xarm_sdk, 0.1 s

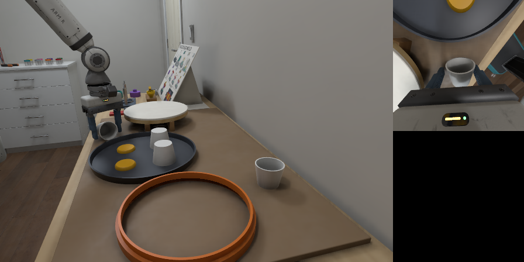R 461 254 32, -1 1 -100, -67 -74 0, 70. Camera 787 -482 316, -5 93 -36, 100 4 -3
arm.set_servo_cartesian([461.4, 253.7, 31.6, -179.9, 0.7, -41.9])
arm.set_gripper_position(540)

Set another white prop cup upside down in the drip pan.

arm.set_servo_cartesian([461.4, 253.5, 32.2, -180.4, -8.4, -41.9])
